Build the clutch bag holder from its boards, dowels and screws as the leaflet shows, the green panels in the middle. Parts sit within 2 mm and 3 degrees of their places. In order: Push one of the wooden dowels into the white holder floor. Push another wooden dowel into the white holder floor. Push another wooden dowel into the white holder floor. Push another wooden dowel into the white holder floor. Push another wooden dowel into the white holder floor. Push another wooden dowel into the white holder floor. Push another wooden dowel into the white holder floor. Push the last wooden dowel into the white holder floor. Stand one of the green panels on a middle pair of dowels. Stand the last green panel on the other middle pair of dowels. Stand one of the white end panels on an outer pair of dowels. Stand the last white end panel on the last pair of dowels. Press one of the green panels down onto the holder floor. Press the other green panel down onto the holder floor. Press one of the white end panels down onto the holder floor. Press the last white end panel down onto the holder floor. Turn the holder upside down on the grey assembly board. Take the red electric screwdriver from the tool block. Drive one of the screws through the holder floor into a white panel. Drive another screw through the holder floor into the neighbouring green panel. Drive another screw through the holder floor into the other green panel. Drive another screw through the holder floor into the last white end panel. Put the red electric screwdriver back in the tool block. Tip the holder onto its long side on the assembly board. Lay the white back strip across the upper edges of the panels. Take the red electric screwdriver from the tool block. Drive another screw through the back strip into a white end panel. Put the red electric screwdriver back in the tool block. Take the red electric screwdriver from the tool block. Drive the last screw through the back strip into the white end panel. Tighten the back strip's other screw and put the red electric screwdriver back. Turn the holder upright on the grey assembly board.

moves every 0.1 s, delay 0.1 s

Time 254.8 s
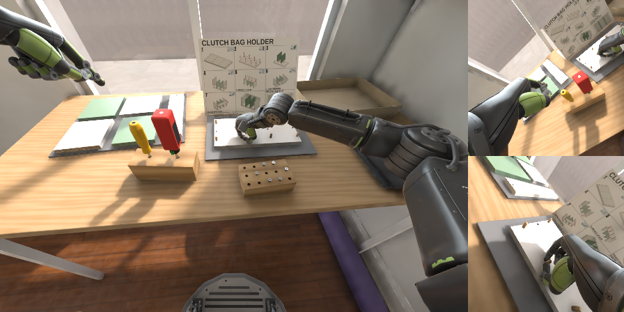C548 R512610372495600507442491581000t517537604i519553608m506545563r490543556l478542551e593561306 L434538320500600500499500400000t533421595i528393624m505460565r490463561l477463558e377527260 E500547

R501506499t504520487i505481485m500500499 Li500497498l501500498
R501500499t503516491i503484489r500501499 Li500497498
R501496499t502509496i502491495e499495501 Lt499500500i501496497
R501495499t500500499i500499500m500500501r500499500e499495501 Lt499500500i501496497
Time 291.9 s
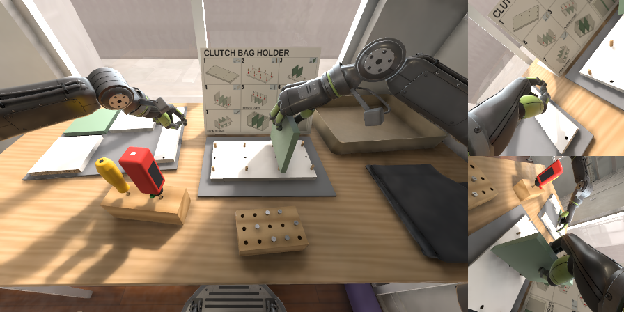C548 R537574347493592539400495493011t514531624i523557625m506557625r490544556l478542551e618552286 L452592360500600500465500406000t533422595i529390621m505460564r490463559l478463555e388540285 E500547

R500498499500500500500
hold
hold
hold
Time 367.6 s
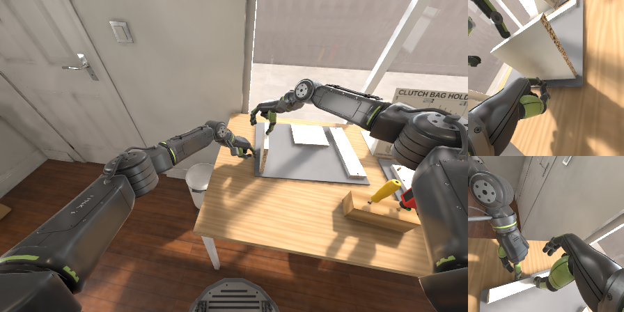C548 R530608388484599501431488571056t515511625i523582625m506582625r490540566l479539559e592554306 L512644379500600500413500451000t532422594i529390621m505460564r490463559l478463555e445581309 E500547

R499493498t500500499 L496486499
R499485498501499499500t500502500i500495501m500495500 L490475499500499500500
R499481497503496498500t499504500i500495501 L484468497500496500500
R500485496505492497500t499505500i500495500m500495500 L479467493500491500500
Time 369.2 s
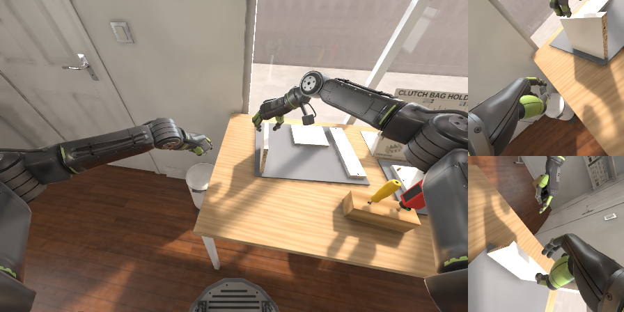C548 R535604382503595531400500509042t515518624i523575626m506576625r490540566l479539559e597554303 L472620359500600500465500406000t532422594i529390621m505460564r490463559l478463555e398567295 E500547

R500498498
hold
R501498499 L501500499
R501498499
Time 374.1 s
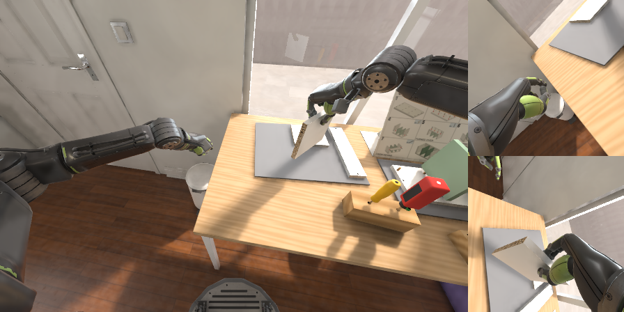C548 R571581364525595518442499581011t515530624i524556626m506556625r490542556l478542551e622536276 L472620359500600500465500406000t532422594i529390621m505460564r490463559l478463555e398567295 E500547

R534478482499518500500
R534479482500518499500
R534479482500518499500e507496483
R534480482499519500500
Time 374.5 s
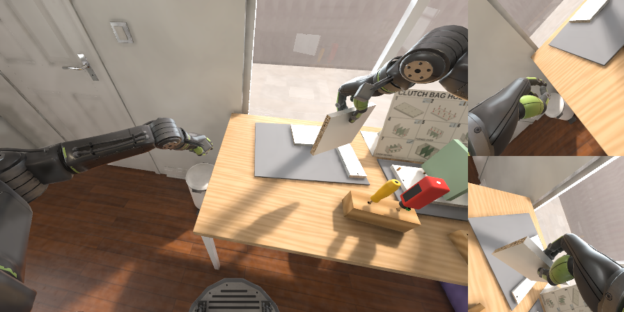C548 R589571355529595510470499595011t515530624i524556626m506556625r490542556l478542551e628535265 L472620359500600500465500406000t532422594i529390621m505460564r490463559l478463555e398567295 E500547

R533480483499519499500
R532481483499519499500
R531481484500518499500
R530481484500518499500
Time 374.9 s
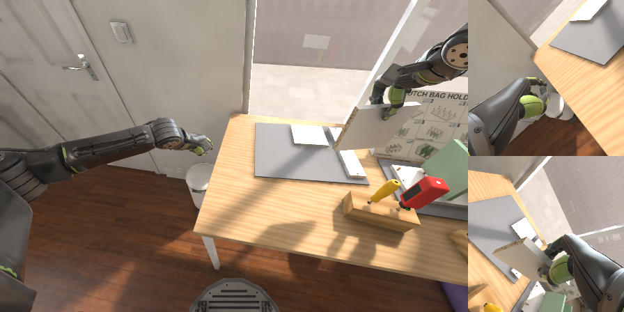C548 R604563347530595501498500600011t515530624i524556626m506556625r490542556l478542551e631536259 L472620359500600500465500406000t532422594i529390621m505460564r490463559l478463555e398567296 E500547

R528483485499518500500
R525485487499519500500
R521487489500518499500
R513490493500514499500e497492502
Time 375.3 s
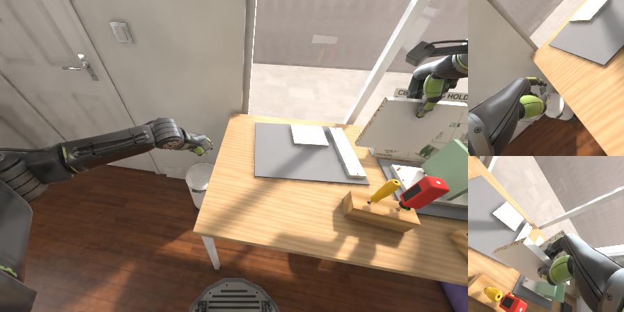C548 R616557341529595492526500597011t515530624i524556626m506556625r490542556l478542551e631535257 L472620359500600500465500406000t532422594i529390621m505460564r490463559l478463555e398567296 E500547

R506493496500510499500t501516495i498490496m500493497
R501496497500505499500
hold
R498498499
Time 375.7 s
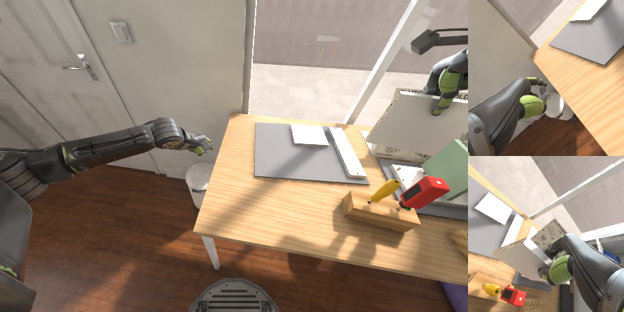C548 R620555339528595489538500593011t514530624i524556626m506556626r490542556l478542551e631534257 L472620359500600500465500406000t532422594i529390621m505460564r490463559l478463555e398567296 E500547

hold
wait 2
R498498499
R497498499
hold
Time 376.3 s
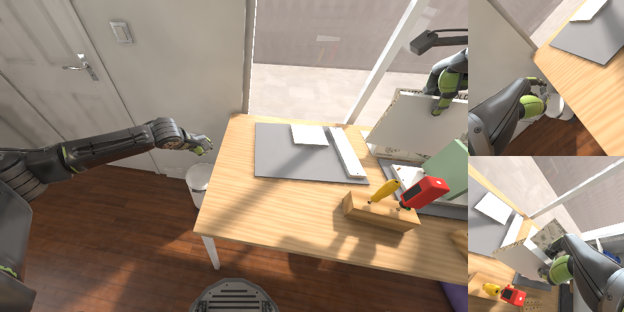C548 R619555339529595489538500593011t514530624i524556626m507556626r490542556l478542551e630533258 L472620359500600500465500406000t532422594i529390621m505460564r490463559l478463555e398567296 E500547

hold
hold
B501498499
B504492495
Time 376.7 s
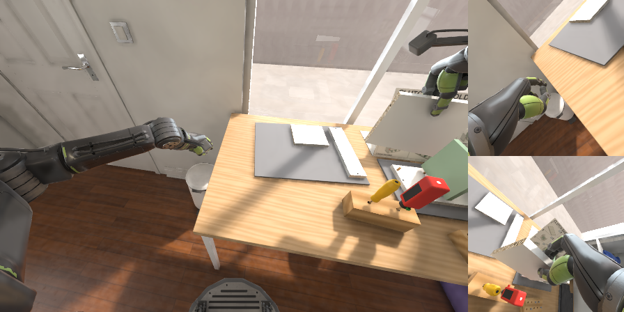C548 R619555340529595489538500593011t514530624i524556626m507556626r490542556l478542551e631533258 L472620359500600500465500406000t532422594i529390621m505460564r490463559l478463555e398567296 E500547

B508482488
B512473482
Rt503516496i498490496m499492496 B516464476
B519457471
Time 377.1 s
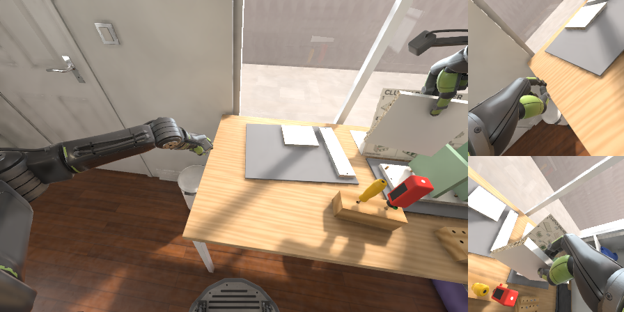C548 R620555340529595489538500593011t514530624i524555626m507556626r490542556l478542551e632533258 L473620359500600500465500406000t532422594i529390621m505460564r490463559l478463555e400567296 E500547

B521451468
B522447465
B524443462
B525441461
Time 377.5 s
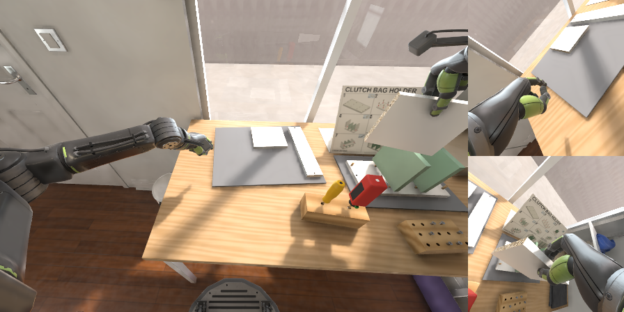C548 R619555339529595489538500593011t515530625i524555625m506556625r490542556l478542551e631533257 L472620359500600500465500406000t532422594i529390621m505460564r490463559l478463555e399567296 E500547

B525441461
B524442462
B523445464
B521450467
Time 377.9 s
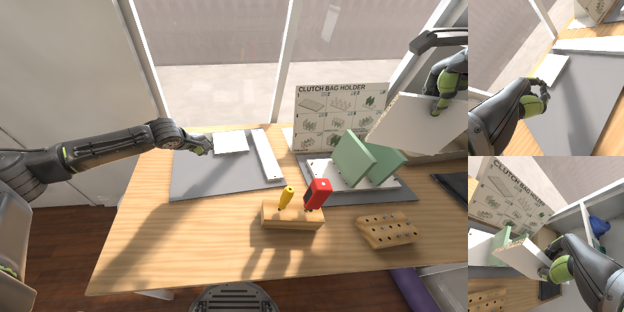C548 R619556339528595488538500593011t515530625i524555625m506556625r490542556l478542551e630533257 L472620358499600500465500406000t532422594i529390621m505460564r490463559l478463555e397567295 E500547

B519456470
B516463475
B513471481
B509480487
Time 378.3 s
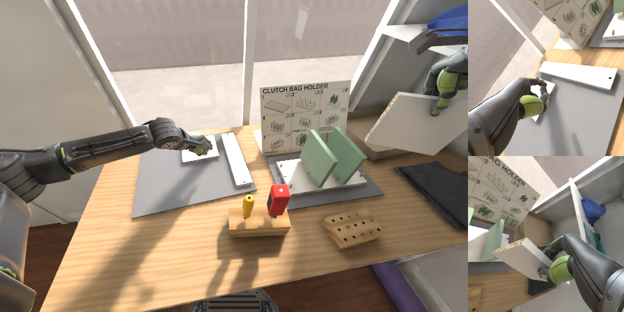C548 R618556339528595489538500593011t515530625i524555625m506556625r490542556l478542551e627533257 L471620358499600500465500406000t532422594i529390621m505460564r490463559l478463555e394567293 E500547

B505489492
hold
hold
hold
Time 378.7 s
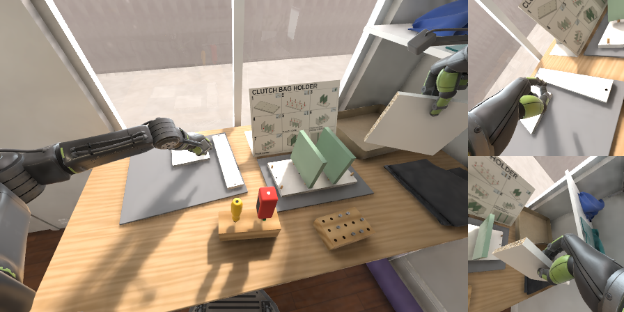C548 R618555339529595489538500593011t515530625i524555625m506556625r490542556l478542551e629533257 L471620358500600500465500406000t532422594i529390621m505460564r490463559l478463555e397567295 E500547

Rt502517495i497489496m500494497
hold
hold
hold
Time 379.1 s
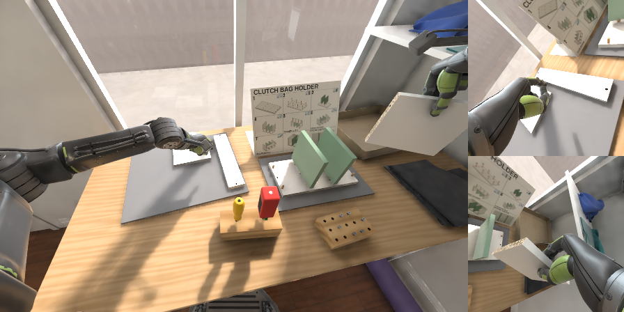C548 R619556340529595489538500593011t515530625i524555626m507556625r490542556l478542551e630533258 L472620359500600500465500406000t532422594i529390621m505460564r490463559l478463555e398567296 E500547

hold
hold
R499501501500504500500 L499499499
R501507505500509500500
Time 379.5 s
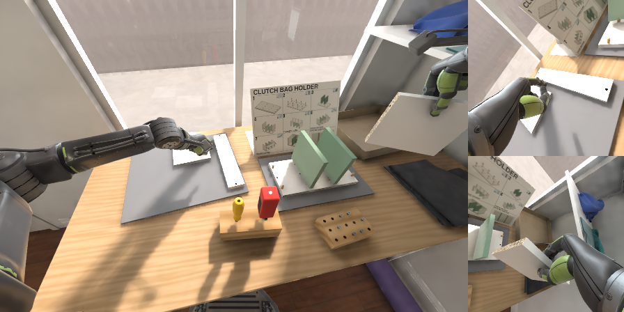C548 R619556340528595488540500592011t515530625i523555626m507556625r490542556l478542551e630533258 L472620359500600500465500406000t532422594i529390621m505460564r490463559l478463555e398567296 E500547

R502517512500514500500
R502524517500517500500
R503530520500518499500
R503532522500519499500
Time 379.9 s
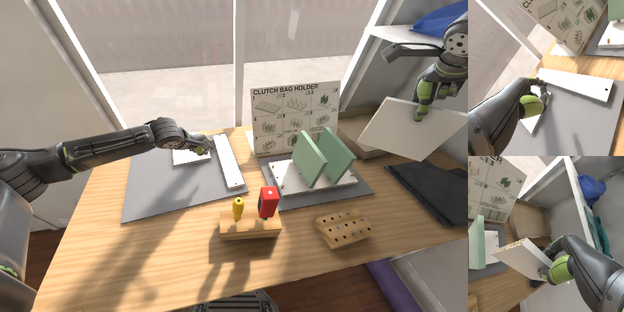C548 R620565346525595482558500582011t515530625i523555626m507556625r490542556l478542551e628532264 L472620359500600500465500406000t532422594i529390621m505460564r490463559l478463555e398567296 E500547

R504533523500519499500e483500530
R504534523500518500500e481503532
R504535523501518500500e479507533
R504535523501518499500
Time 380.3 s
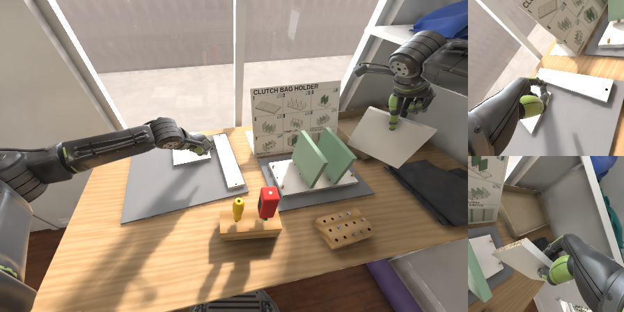C548 R623583357518595475581501559011t515530625i523555626m507556625r490542556l478542551e619534281 L472620359500600500465500406000t532422594i529390621m505460564r490463559l478463555e398567295 E500547

R504533523501518499500
R504532522501518499500
R504529520500518499500
R503525517500517500500
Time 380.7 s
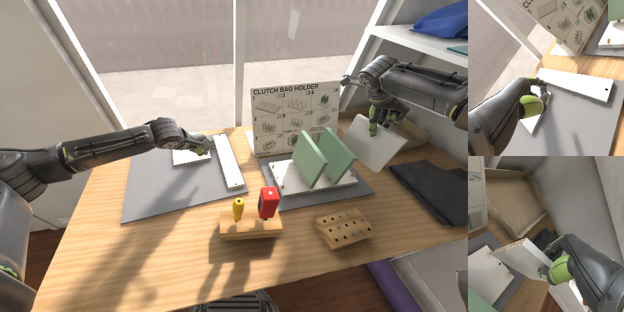C548 R625598367511595471594500535011t515530625i523555626m507556625r490542556l478542551e606542296 L472620359500600500465500406000t532422594i529390621m505460564r490463559l478463555e398567295 E500547

R501516511501514500500
R500507505501510499500
R500500500
R500498498500501500500
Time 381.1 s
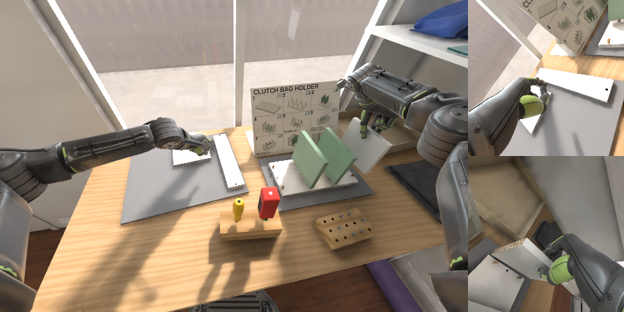C548 R625604371506595470598500520011t515530625i523555626m507556625r490542556l478542551e596548303 L472620358500600500465500406000t532422594i529390621m505460564r490463559l478463555e398567295 E500547

R500497498
hold
R498499498
R494503495502502500500t504517495i498489495
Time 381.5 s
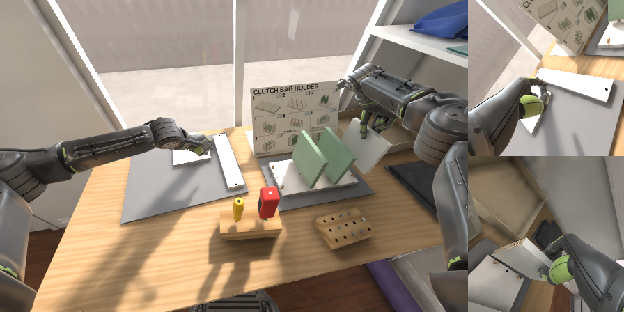C548 R625604371506595470598500520011t515530625i523555626m507556625r490542556l478542551e596548303 L472620359500600500465500406000t532422594i529390621m505460564r490463559l478463555e398567295 E500547

R491508492503503500500
R493508493503502501500
R496506496
R498502498
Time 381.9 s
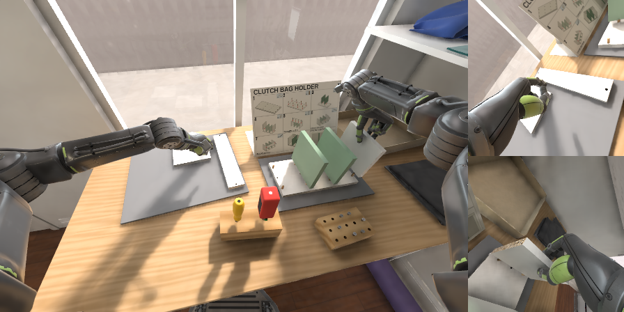C548 R623608369505596473599500517011t515529625i524555625m507556625r490542556l478542551e599549301 L472620359500600500465500406000t532422594i529390621m505460564r490463559l478463555e398567295 E500547

hold
hold
hold
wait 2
R500498498
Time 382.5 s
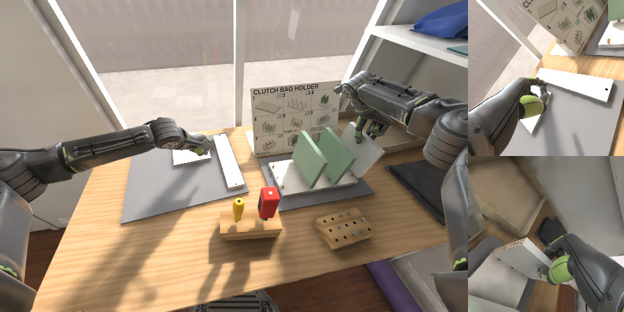C548 R623608369504596473599500517011t515529625i524555625m507556625r490542556l478542551e600549301 L472620359500600500465500406000t532422594i529390621m505460564r490463559l478463555e398567295 E500547

R500497497
hold
hold
R499498499
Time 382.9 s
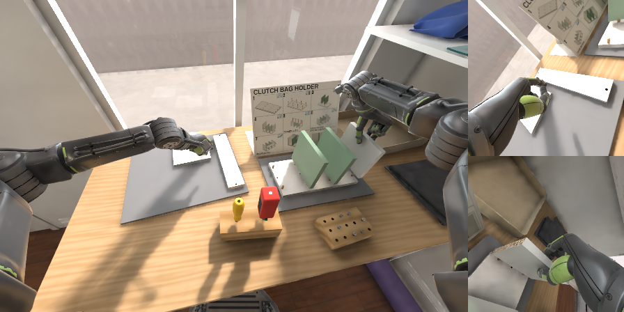C548 R623608369504596473599500517011t515529625i524555625m507556625r490542556l478542551e600549301 L472620359500600500465500406000t532422594i529390621m505460564r490463559l478463555e398567295 E500547

hold
R498497498
R497496497
R497497497
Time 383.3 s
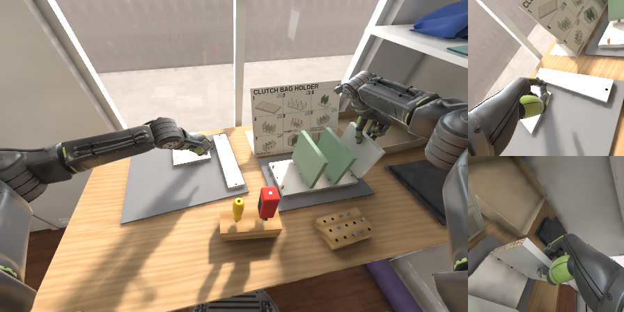C548 R623608369504596473599500517011t515529625i524555625m507556625r490542556l478542551e600549300 L472620359500600500465500406000t532422594i529390621m505460564r490463559l478463555e398567295 E500547

hold
R499499499
R499500499
hold
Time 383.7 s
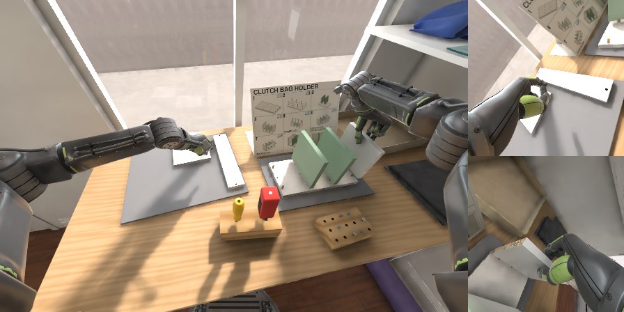C548 R622609369504596473599500517011t515529625i524555625m507556625r490542556l478542551e600549301 L472620359500600500465500406000t532422594i529390621m505460564r490463559l478463555e398567295 E500547

hold
R499498498
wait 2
R499499498
hold
R499499498
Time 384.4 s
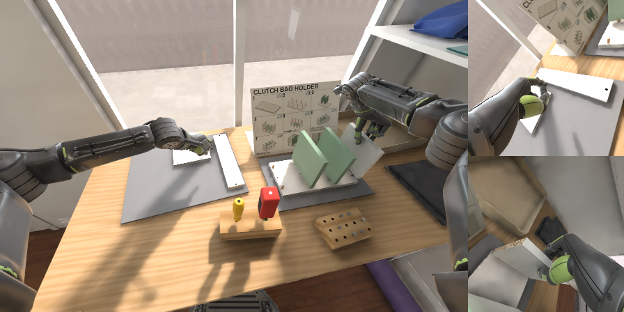C548 R622609369504596473599500517011t515529625i524555625m507556625r490542556l478542551e600549300 L472620359500600500465500406000t532422594i529390621m505460564r490463559l478463555e398567295 E500547

R499500498
hold
R499499499
R499499498
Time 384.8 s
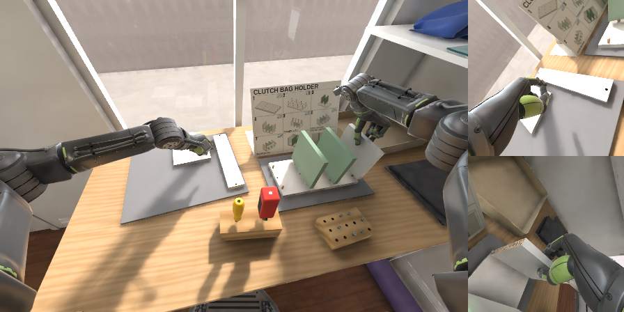C548 R622610369504596473599500517011t515530625i524555625m507556625r490542556l478542551e600550301 L472620359500600500465500406000t532422594i529390621m505460564r490463559l478463555e398567295 E500547

R499499498
hold
R499499498
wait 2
R499502498
R499506498e496502502
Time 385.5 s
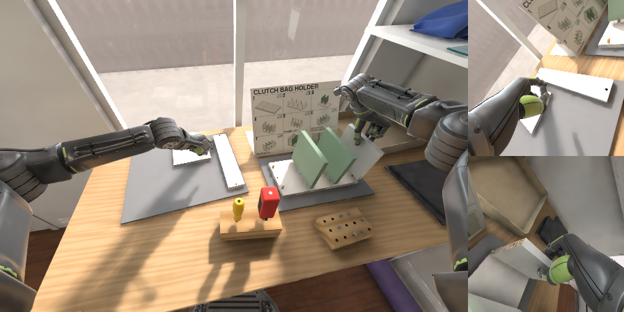C548 R622610369504596473599500517011t515530625i524555625m507556625r490542556l478542551e600550301 L472620359500600500465500406000t532422594i529390621m505460564r490463559l478463555e398567295 E500547

R499508498e495503504
R499510498
hold
hold
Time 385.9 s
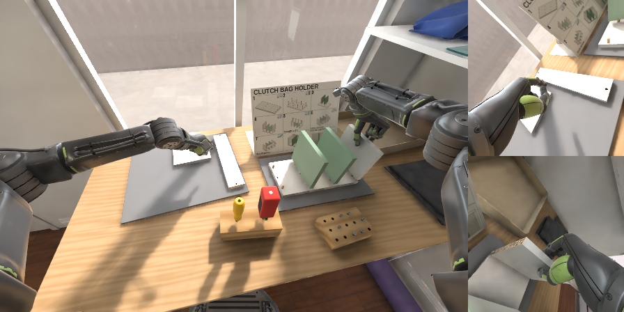C548 R623611369505596473599500516011t515530625i524555625m507556625r490542556l478542551e600550302 L472620359500600500465500406000t532422594i529390621m505460564r490463559l478463555e399567296 E500547

Rt503516496m499495499
R498508497
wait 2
R499504497
R498500497
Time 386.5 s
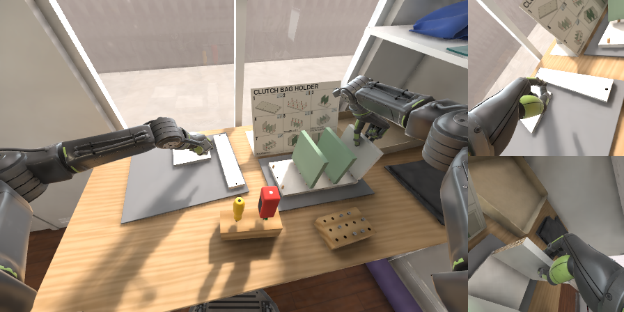C548 R623611369505596473599500516011t515530625i524555625m506557626r490542556l478542551e600550302 L472620359500600500465500406000t532422594i529390621m505460564r490463559l478463555e399567296 E500547

R498497497
R499494497m500493497
R498494497
hold
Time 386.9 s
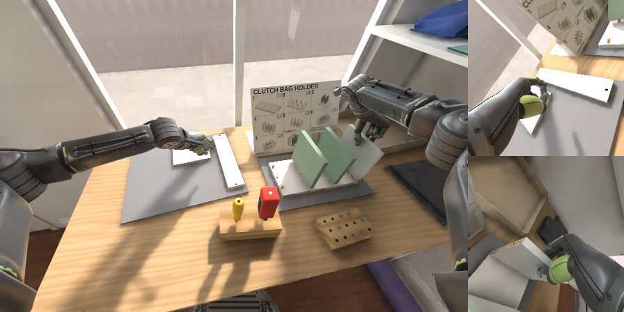C548 R622610368504596473599500517011t516530625i524556625m507557626r490542556l478542551e600549300 L472620358500600500465500406000t532422594i529390621m505460564r490463559l478463555e398567295 E500547

hold
R498495499
hold
Rt502520493i497486494m499491495
R498497499t504534484i495479490m498484491r500500501l501500501
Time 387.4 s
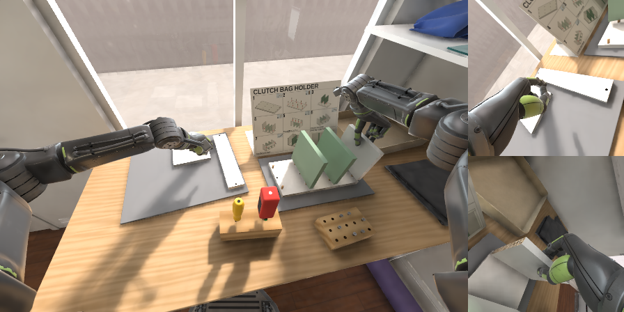C548 R622610368504596473599500517011t516530625i525556625m507557626r490542556l478542551e600549300 L472620358500600500465500406000t532422594i529390621m505460564r490463559l478463555e398567295 E500547

R498500498t504532486i495482491m498485492l500500501
R499500498t501511497i498494498m499495498r499500500
Rt501498500i502501500m501501500r500500499l500500499
Rt502496500i503503500m501504500l500500499
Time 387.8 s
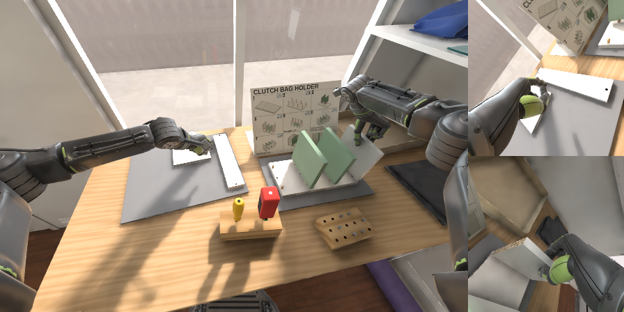C548 R622611369504596473599500517012t515530625i523557626m506557626r490542557l478542551e600549301 L472620359500600500465500406000t532422594i529390621m505460564r490463559l478463555e398567295 E500547

Rt501494500i502505500m501505500
Rt500490500i501513500m500514500r500498503l501498502
Rt499496500m500510500r500498506l501497504
Rt499500500i499506500r500499506l500499504
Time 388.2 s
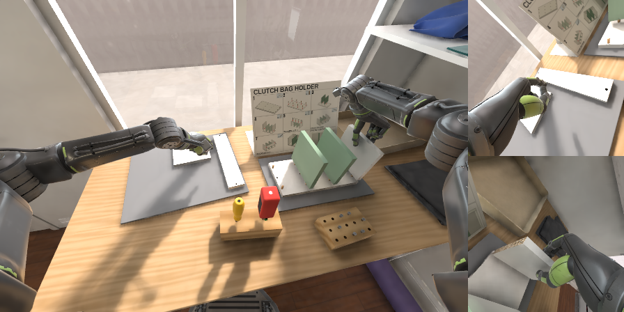C548 R622611369504596473599500517033t515521625i524568626m507569626r490540559l478540553e600549301 L472620359500600500465500406000t532422594i529390621m505460564r490463559l478463555e398567295 E500547

Rm499500500r500500503l500499503
Rt500502500r500500502
R499497498r500500502l501500502
R499488499r500500502l501500502
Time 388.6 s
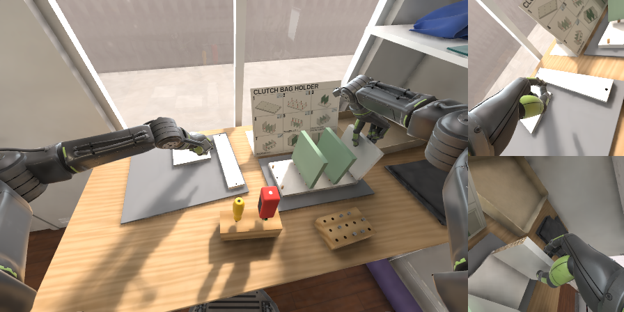C548 R622611368504596473599500517030t515524625i523569626m506570626r490540563l478539556e600549301 L472620359500600500465500406000t532422594i529390621m505460564r490463559l478463555e398567295 E500547

R499478499r500500502
R499471498r500500502l500500502
R499469498 L499499499
R499477498 L498500503500498500500
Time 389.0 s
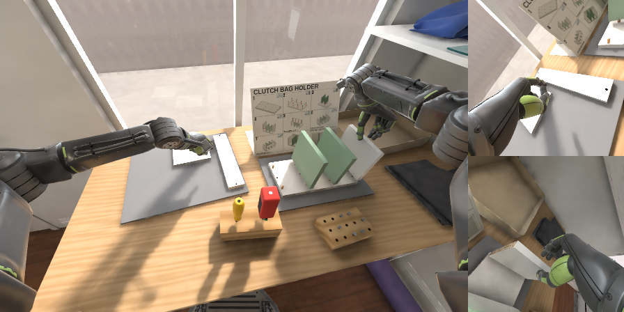C548 R622601368504596473599500517030t515524625i523569625m506569626r490540566l479539558e601546300 L472620359500600500465500406000t532422594i529390621m505460564r490463559l478463555e398567295 E500547

R499487499l500500501 L495503510500495500500
L490508522499491500500
L484512534499489500500
L482514540499489500500
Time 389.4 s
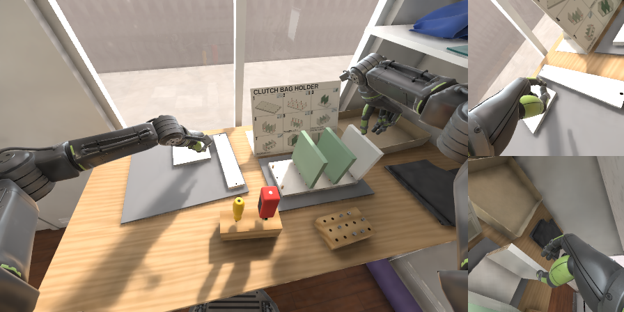C548 R622597369504596473599500517030t515524625i523569625m506569626r490540566l478539560e601543300 L469623366500600499474499403000t532422594i529390621m505460564r490463559l478463555e400568297 E500547

L481514542500488500500
L481514542500488500500e524504514
L481514542500489500500e528503515
L481513542500489500500
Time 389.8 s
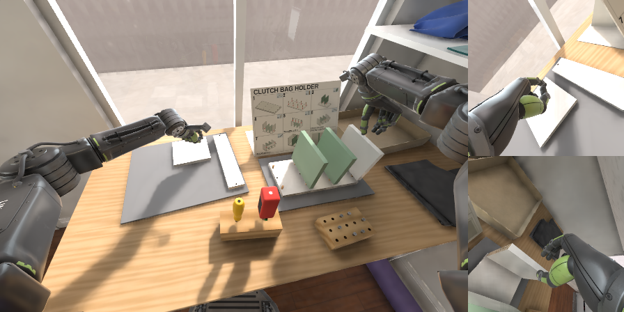C548 R622597369504596473599500517030t515524625i523569625m506569626r490540566l478539560e601543300 L461629385500600497492497400000t532422594i529390621m505460564r490463559l478463555e409571302 E500547

L482514540500488501500
L486510530501489501500
L491506519501492500500
L495502509501495500500
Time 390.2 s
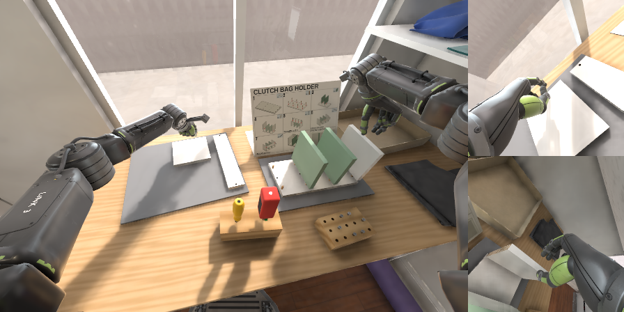C548 R622597368504596473599500517030t515524625i523569625m506569626r490540566l478539560e601543299 L454635401501600496509496400000t532422594i529390621m505460564r490463559l478463555e426573308 E500547

hold
hold
hold
hold
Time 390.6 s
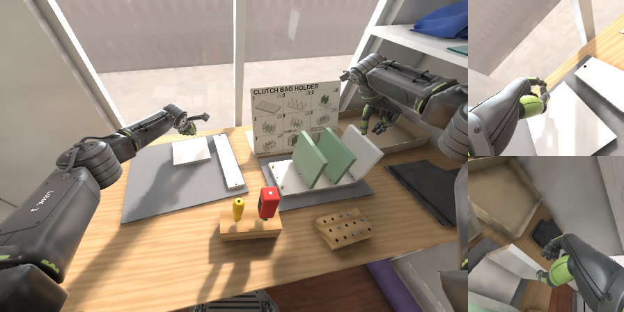C548 R622597368504596473599500517030t515524625i523569625m506569626r490540566l478539560e601543300 L454635402501600497511497401000t532422594i529390621m505460564r490463559l478463555e427573309 E500547

hold
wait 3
L500508501
L502517503
L503521502
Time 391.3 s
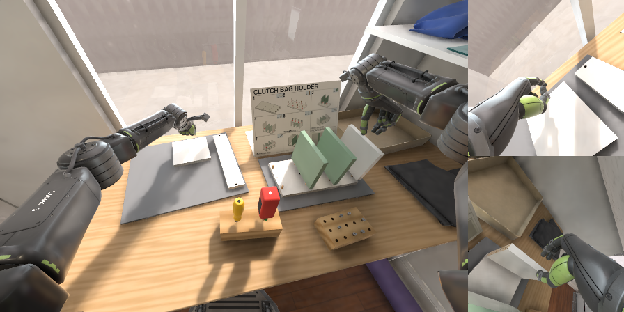C548 R622597369504596473599500517030t515524625i523569625m506569626r490540566l478539560e601543300 L454638403501600497511497401000t532422594i529390621m505460564r490463559l478463555e431575309 E500547

R499499499 L501519499
L501512493500501500500
L501505487500502500500
L500500484501503500500
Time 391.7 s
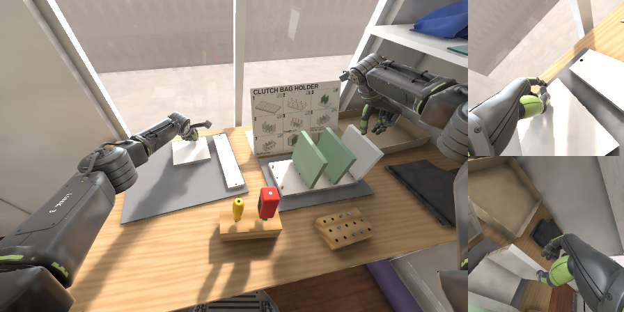C548 R622597369504596473599500517030t515524625i523569625m506569626r490540566l478539560e600543299 L455645402501600496510496401000t532422594i529390621m505460564r490463559l478463555e431578308 E500547

L501499482501503500500
L502499479500503499500e478498494
L502499476499504499500
L501498473500505500500
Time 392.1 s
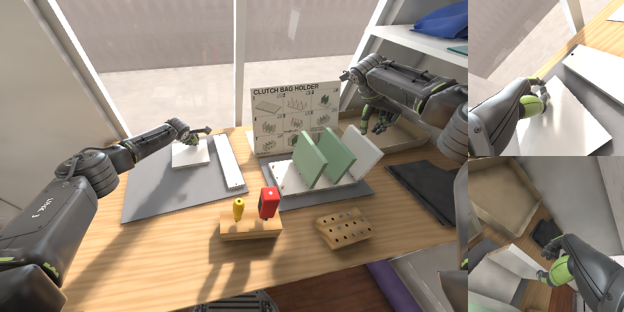C548 R622597369504596473599500517030t515524625i523569625m506569626r490540566l478539560e601543300 L456646396501600497506497400000t532422594i529389621m505460564r490463559l478463555e423578306 E500547

R499499498 L501499470500505500500
L500499470499505499500i500501500
L500499471499505499500
L500499473500504499500
